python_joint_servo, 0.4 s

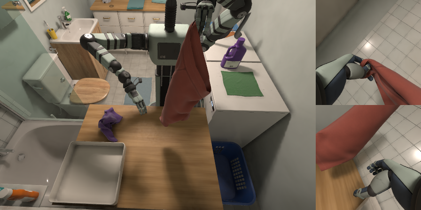R joints 125 62 50 126 18 18 -70, 510 -149 1120, 32 21 -92, 76 53 39, 66, tips 13 0 104, 17 79 105, 3 78 105, -11 79 103. L joints 157 28 85 90 67 9 -32, 505 71 1565, 71 -14 -69, -68 13 -72, 0, tips 19 -58 94, 16 -69 108, 5 -28 100, -10 -56 103. Torso joints 839. Base. Camera 983 -41 1821, -58 -2 -81, -4 100 0
right.servo_j([2.176, 1.075, 0.864, 2.207, 0.322, 0.317, -1.229])
right.gripper.move(0.066)
right.move_thumb(0.013, 0.000, 0.104)
right.move_index(0.017, 0.079, 0.105)
right.move_middle(0.003, 0.078, 0.105)
right.move_ring(-0.011, 0.079, 0.103)
left.servo_j([2.744, 0.482, 1.485, 1.571, 1.176, 0.152, -0.554])
left.gripper.move(0.000)
left.move_thumb(0.019, -0.058, 0.094)
left.move_index(0.016, -0.069, 0.108)
left.move_middle(0.005, -0.028, 0.100)
left.move_ring(-0.010, -0.056, 0.103)
torso.move(0.839)
base.move(0.000, 0.000, 0.000)

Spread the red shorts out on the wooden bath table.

right.servo_j([2.211, 1.196, 0.846, 2.250, 0.310, 0.264, -1.314])
right.gripper.move(0.077)
right.move_thumb(0.013, -0.007, 0.104)
right.move_index(0.017, 0.085, 0.105)
right.move_middle(0.003, 0.086, 0.105)
right.move_ring(-0.011, 0.086, 0.103)
left.servo_j([2.747, 0.482, 1.487, 1.573, 1.178, 0.153, -0.552])
left.move_thumb(0.018, -0.072, 0.082)
left.move_index(0.016, -0.055, 0.107)
left.move_middle(0.005, -0.025, 0.098)
